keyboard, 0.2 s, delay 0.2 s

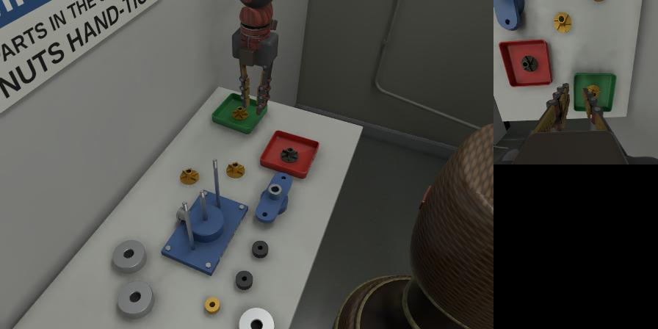R 19 585 756, 0 100 -1, -91 0 42, 28. Camera 670, 0 73 68, 100 0 0

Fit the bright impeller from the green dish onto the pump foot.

> a8 f13 w11
